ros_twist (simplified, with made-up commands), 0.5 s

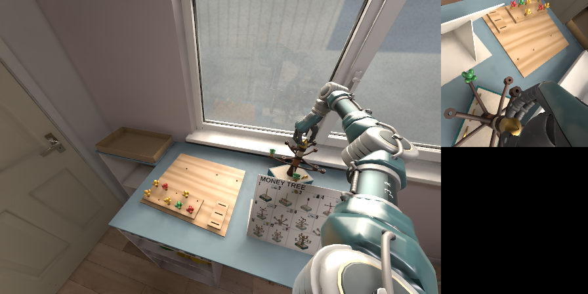R 396 -670 1193, -19 -28 -94, 46 82 -33, 21, tips 17 30 123, 24 62 124, 7 69 126, -10 42 56, -22 42 52. Base. Head -30 40. Camera 122 -47 1620, 66 -38 -64, -50 -87 0

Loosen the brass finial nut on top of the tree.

twist: {linear: {x: 0.005, y: -0.002, z: 0.022}, angular: {x: 0.00, y: -0.02, z: -0.04}}
gripper: {position: 0.042}
thumb: {thumb_x: -0.003, thumb_y: -0.032, thumb_z: 0.001}
index: {index_x: -0.001, index_y: 0.030, index_z: 0.002}
middle: {middle_x: -0.001, middle_y: 0.022, middle_z: 0.001}
ring: {ring_x: 0.000, ring_y: -0.002, ring_z: 0.004}
little: {little_x: 0.001, little_y: -0.002, little_z: 0.008}
cmd_vel: {linear: {x: 0.000, y: 0.000}, angular: {z: 0.002}}
head: {pan: 0.00, tilt: 0.00}
